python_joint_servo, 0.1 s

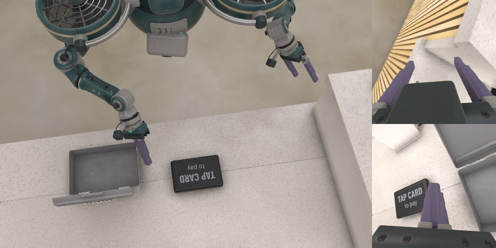R joints 77 40 -85 93 50 -55 -87, 520 -131 146, 66 19 -73, -31 -82 -49, 0. L joints -17 65 28 131 -142 103 -36, 294 457 177, 37 50 -78, 67 44 60, 80. Torso joints 649. Camera 908 -19 1302, -40 3 -92, 13 99 -3
right.servo_j([1.348, 0.699, -1.480, 1.620, 0.872, -0.951, -1.525])
right.gripper.move(0.000)
left.servo_j([-0.290, 1.130, 0.486, 2.294, -2.486, 1.797, -0.629])
left.gripper.move(0.080)
torso.move(0.649)

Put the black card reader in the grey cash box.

right.servo_j([1.298, 0.464, -1.447, 1.362, 0.918, -0.914, -1.453])
left.servo_j([-0.290, 1.129, 0.489, 2.293, -2.485, 1.797, -0.631])
